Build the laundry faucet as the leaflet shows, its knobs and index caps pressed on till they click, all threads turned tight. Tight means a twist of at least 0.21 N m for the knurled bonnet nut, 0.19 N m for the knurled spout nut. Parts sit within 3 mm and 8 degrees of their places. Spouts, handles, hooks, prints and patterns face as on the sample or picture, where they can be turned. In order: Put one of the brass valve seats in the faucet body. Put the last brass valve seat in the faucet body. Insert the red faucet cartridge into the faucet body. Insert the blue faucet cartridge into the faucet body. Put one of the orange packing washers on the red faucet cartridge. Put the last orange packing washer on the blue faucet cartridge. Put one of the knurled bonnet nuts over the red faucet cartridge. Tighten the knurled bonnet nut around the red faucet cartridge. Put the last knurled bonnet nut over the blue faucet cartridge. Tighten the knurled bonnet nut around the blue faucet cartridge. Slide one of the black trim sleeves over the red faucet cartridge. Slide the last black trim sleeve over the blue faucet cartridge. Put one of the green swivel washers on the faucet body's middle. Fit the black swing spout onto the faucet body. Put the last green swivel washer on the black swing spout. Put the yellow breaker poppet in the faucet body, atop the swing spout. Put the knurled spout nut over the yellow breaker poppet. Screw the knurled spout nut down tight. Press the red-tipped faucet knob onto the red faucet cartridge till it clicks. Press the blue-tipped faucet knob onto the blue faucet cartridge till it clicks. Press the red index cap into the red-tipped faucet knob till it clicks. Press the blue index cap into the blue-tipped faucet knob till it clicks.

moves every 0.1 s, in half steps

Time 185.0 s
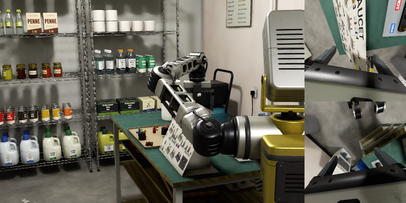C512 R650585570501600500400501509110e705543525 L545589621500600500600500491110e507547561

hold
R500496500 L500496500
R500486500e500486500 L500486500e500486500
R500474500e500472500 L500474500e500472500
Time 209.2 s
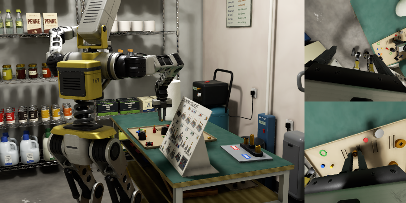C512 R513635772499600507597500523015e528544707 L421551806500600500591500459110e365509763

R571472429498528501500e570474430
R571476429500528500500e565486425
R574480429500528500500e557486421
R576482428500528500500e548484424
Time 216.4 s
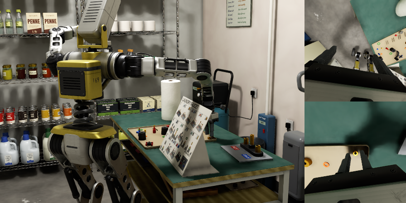C512 R574644718506600504549500413029e554549658 L421551806500600500591500459110e365509763

R499514498
R499518498
R500514500
R500508500
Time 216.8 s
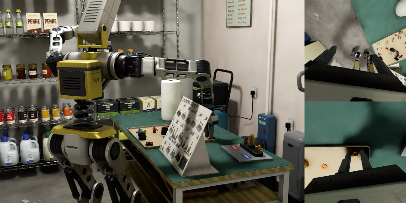C512 R573647718506600503549500413029e554550659 L421551806500600500591500459110e365509763

hold
hold
R500500500500500500470
hold
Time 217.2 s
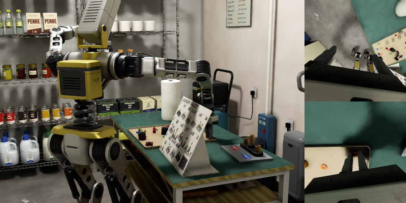C512 R573648718506600503549500413015e554550659 L421551806500600500591500459110e365509763

hold
hold
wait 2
R500486500
R502470499
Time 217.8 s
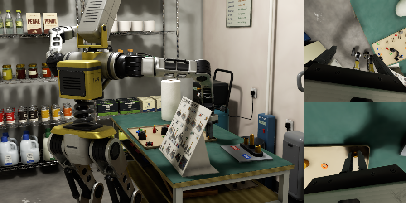C512 R573645718506600504550500413015e554550659 L421551807500600500591500459110e365509763

R507454489
R515446475
R529444452
R541448433
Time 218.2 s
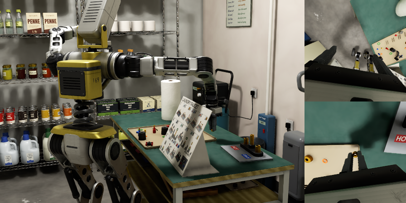C512 R578634710506600504549500413015e555545649 L421551807500600500591500459110e365509763

R546456423
R549462419
R551468418
R552472417
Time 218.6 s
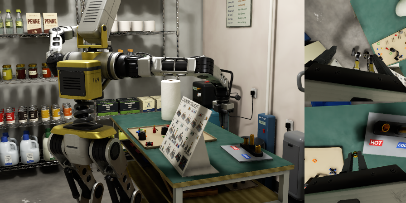C512 R590626692506600504550500413015e553544633 L421551806500600500591500459110e365509763

R552476417
R553480414
R553484414
R553488414
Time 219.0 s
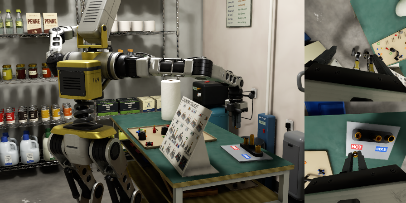C512 R602621673506600504550500413015e550544623 L421551806500600500591500459110e365509763

R553494414
R553498414
R551508415
R549520419
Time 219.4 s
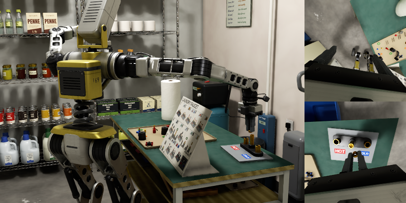C512 R613622654505600504549501413015e549545621 L421551806500600500591500459110e365509763

R539534437
R528544457
R517540478499500498500
R506532491
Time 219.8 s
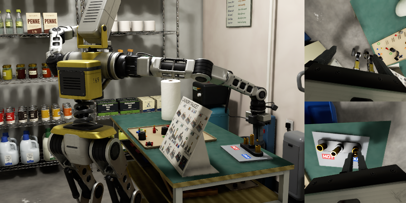C512 R619631646506600503549500413015e551546627 L421551806500600500591500459110e365509763

R501520497
R500512500
R498506501
R498504501
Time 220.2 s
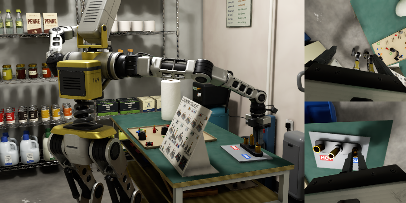C512 R618633646506600503549500413015e552547628 L421551806500600500591500459110e365509763

R500502500
hold
hold
R500500500
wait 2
R500506500
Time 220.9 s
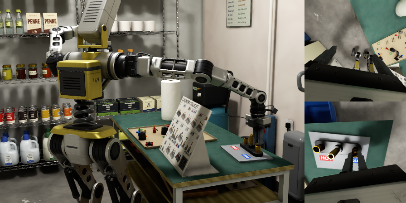C512 R618634646506600503549500413015e552547629 L421551806500600500591500459110e365509763

R500512500
R500512500
R500510500
hold
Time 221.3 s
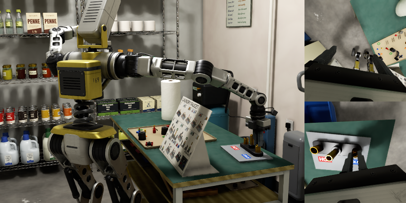C512 R618636646506600503549500413015e552549630 L421551806500600500591500459110e365509763

hold
hold
R500500500500500500510
R500500500500500500507
hold
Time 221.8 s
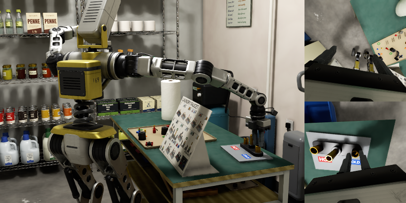C512 R619636646506600503549500413022e552549630 L421551806500600500591500459110e365509763

hold
R498494501
R497480502
R482470513
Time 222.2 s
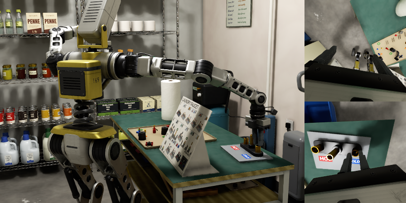C512 R618634647506600503549500413022e552548629 L421551806500600500591500459110e365509763

R460466531
R443468549
R431472560
R425478569499500503500
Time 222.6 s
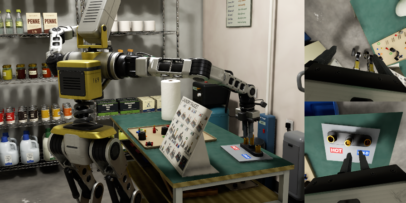C512 R607627656506600503549500413022e548545617 L421551806500600500591500459110e365509763

R420482572
R420486572499500503500
R420490572
R420492572499500503500
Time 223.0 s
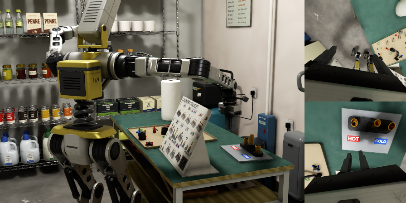C512 R589624672506600503549499413022e546544615 L421551806500600500591500459110e365509763

R420492572
R421494574499500503500
R423496573
R421496574
